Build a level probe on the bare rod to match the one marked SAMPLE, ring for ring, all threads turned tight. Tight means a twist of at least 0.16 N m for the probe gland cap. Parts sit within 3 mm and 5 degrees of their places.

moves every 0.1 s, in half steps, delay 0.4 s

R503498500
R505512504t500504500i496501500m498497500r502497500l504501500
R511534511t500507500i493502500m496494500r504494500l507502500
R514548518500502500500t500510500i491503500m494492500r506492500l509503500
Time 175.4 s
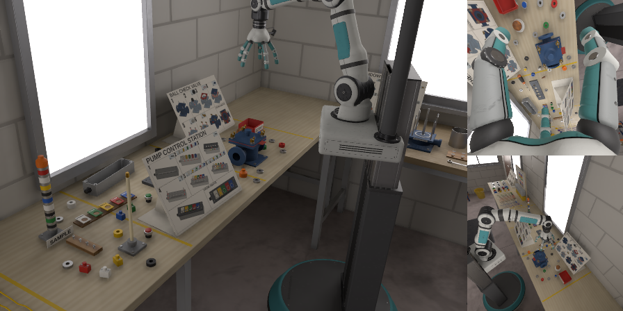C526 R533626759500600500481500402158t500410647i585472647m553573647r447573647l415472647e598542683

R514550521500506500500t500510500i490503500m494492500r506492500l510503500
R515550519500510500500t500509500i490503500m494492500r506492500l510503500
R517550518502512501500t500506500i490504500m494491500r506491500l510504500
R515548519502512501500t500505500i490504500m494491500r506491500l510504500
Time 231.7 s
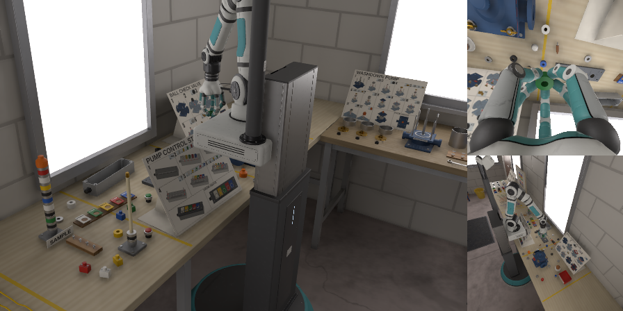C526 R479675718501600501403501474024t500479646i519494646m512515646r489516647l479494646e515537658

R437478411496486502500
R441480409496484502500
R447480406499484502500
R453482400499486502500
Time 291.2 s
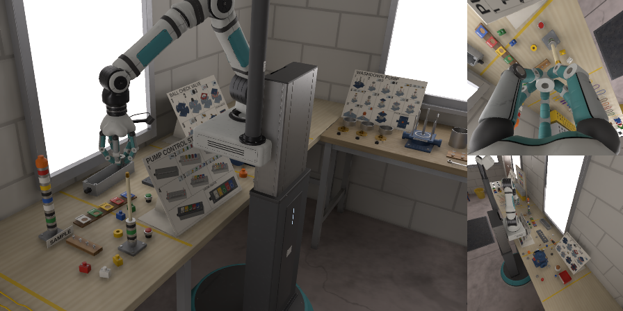C526 R423657563499600500447500415024t500480646i520493646m512516646r488517646l481494646e491545622

hold
hold
hold
R500500503
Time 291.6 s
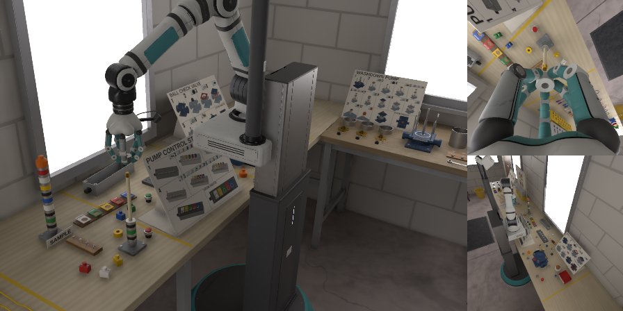C526 R426655560500600500447500415024t500480646i520493646m512516646r487517646l481494646e493545622

Rm487482487r515483487
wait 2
R502516504
R502532504
R500538503
R502534501
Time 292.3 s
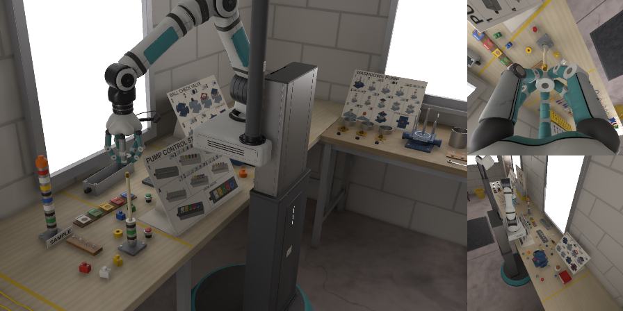C526 R426655560500600500447500415024t500480646i520493646m512516646r488517646l481494646e492545622

R502524501
R503516502
R503514502
R502512501
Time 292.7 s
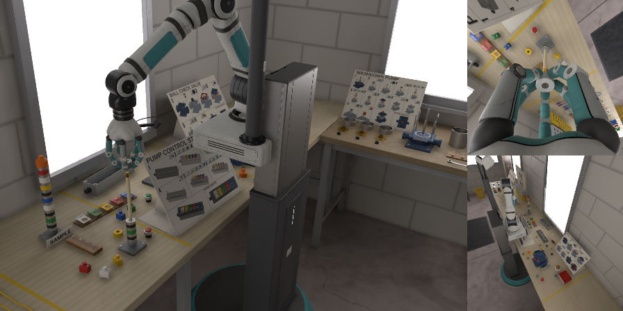C526 R426662561500600500447500415024t500480646i520493646m512516646r488517646l481494646e490547620

R502506501
hold
hold
R500520503495500496500t500515492i483508490m488483488r514484488l518504490
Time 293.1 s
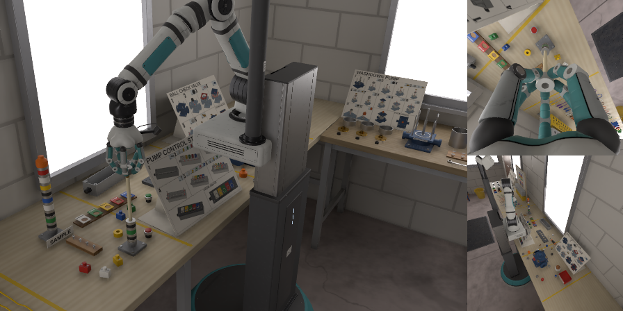C526 R426666560500600500447500415024t500480646i520493646m512516646r488517646l481494646e489548619

R500540503491500493500t500512493i486508492m490486490r513487490l515503492
R498548506482498484500t500511495i488507494m491488492r512489492l513502494
R498544506474498478500t500510495i490506494m492489493r511490493l512501494
R497542508470500477500t500509496i491506495m493490494r510491494l510501496
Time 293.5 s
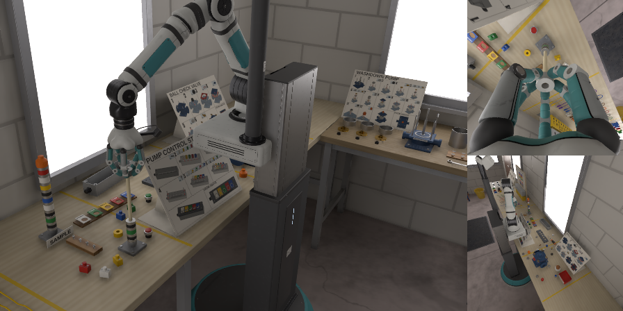C526 R426667560500600500447500415024t500480646i520493646m512516646r488517646l481494646e488548618

R497542508470500477500t500508496r508491494l509500496
R497546508470500477500i491506495m492490494r507491495l507500498
R498548506470500474500t500507497l506499498
R499546507470500474500r506492496l505499499
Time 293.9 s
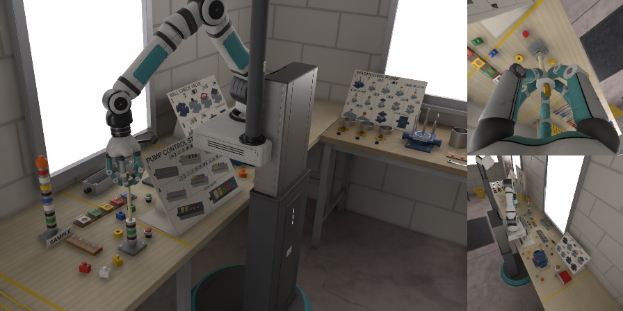C526 R426677561513598485447494415025t500480646i521493646m513517647r489518646l482494645e480552619

R499550507473500476500t500506497m491490493
R501564506483500487500r506493496l504500499
R500576503i489505494r505493496
R502572501
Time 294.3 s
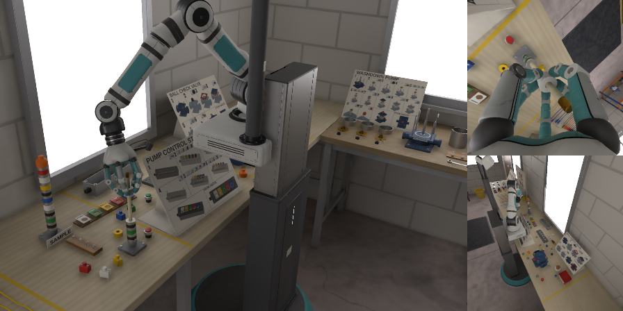C526 R425686561530589465445486418026t500480646i523493647m515518648r489518646l482494645e468560620

R502560501t500504499i491504496m492491495r504495498l503501499
R503536502t500501500i497501499m497497499r501498500l501500500
R502516504t500499500i501500500m500501500r500500501l499500500
Rm500501500r500501500
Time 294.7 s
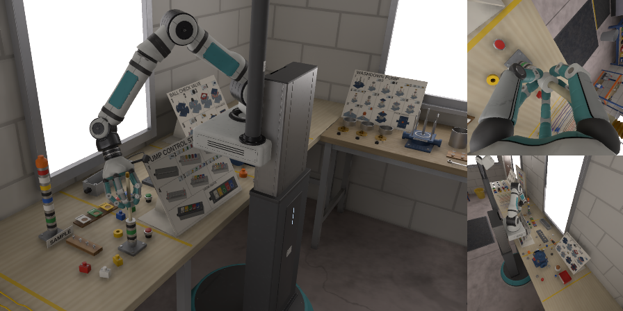C526 R425700561537582456444482419027t500480646i524494648m515519648r489518646l482493646e459570617

R500500503i501500499m500500499l498499500
Rt500499499m500500499r499501499
Rt500497500i502499500m501502499r498502500l495498501
Rt500492500i505498499m503505498r495506500l490497501
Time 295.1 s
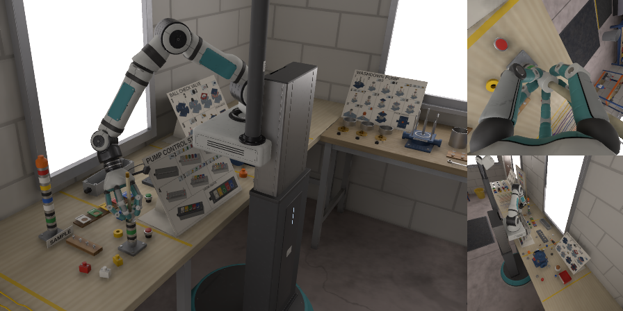C526 R425707562537582456444482419030t500479646i525493648m517521649r489519647l482494645e456573617

Rt500492501i506497499m503506498r494506501l486496502
R502498501i503498499m501503498l484496502
Ri500499500m499501500l493498502
R500496503t500499500m499499500r499500500l500500501
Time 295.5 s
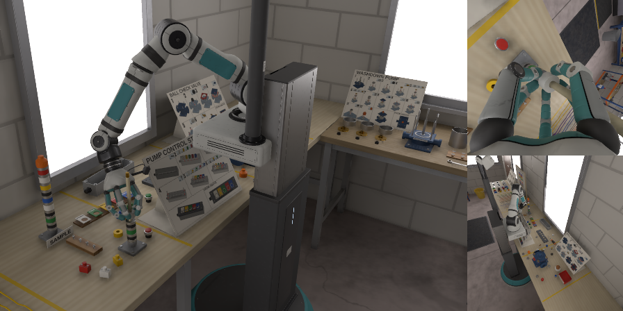C526 R425707562537582456444482419034t500477646i527492648m518522648r488520646l481493644e456574617

R492490514506500505500t500499500l503501500
R480482525513500510500
R469472540519500518500
R460466552527502521500
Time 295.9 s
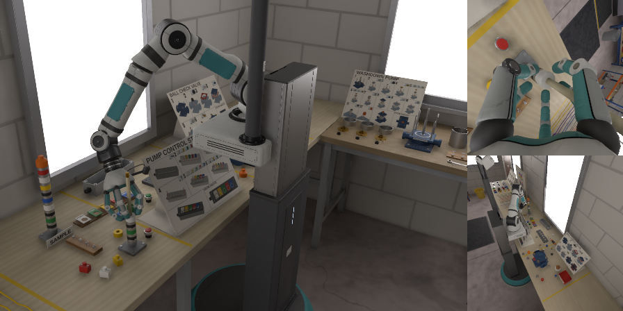C526 R425707562537582456444482419046t500470647i531490647m519526647r483525647l468489647e456574617

R456462557530508520500
R456462554530512520500t500502500i498501500m499499500r501499500l501501500
R457460553530514520500t500502499i496501499m498498499r502498499l503501499
R458460551530516520500t500506498i492503497m495494497r504494497l507502497
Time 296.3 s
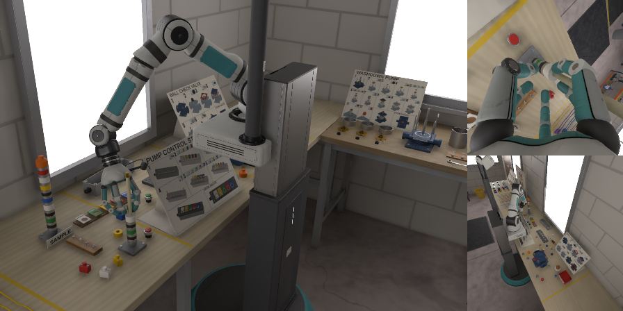C526 R419703569529589466445486418046t500469647i530490647m519525647r482525647l470490647e460567620

R463464555530516520500t500501500i499500500m499498500r500499500l502500500
R468468564528516519500t500502500i497501499m498498500r501498500l502501500
R473476580517518513500t500498501i503499501m501502501r498502501l497499501
R478484594508518506500m501501501r499501501l499500501
